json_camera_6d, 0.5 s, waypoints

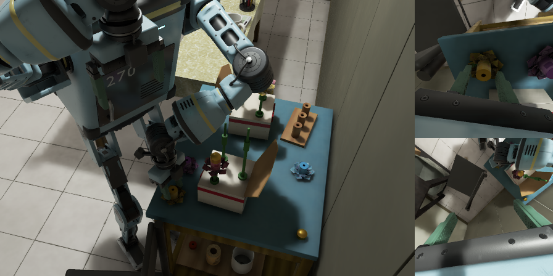R -139 -93 749, -1 67 74, 77 -47 43, 110. L -104 156 1227, 11 73 68, 58 -60 55, 47. Base. Camera 1055, 1 -67 -74
{"right": {"position": [-0.139, -0.093, 0.749], "rotation": [-0.640, -0.575, 0.510, 0.768, -0.470, 0.434], "gripper": 0.110}, "left": {"position": [-0.104, 0.156, 1.227], "rotation": [-0.807, -0.334, 0.486, 0.580, -0.602, 0.549], "gripper": 0.047}, "base": [0.000, 0.000, 0.000]}

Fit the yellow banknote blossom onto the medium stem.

{"right": {"position": [-0.139, -0.093, 0.749], "rotation": [-0.640, -0.575, 0.510, 0.768, -0.471, 0.434], "gripper": 0.110}, "left": {"position": [-0.104, 0.156, 1.227], "rotation": [-0.807, -0.335, 0.486, 0.580, -0.601, 0.549], "gripper": 0.024}, "base": [0.000, 0.000, 0.000]}
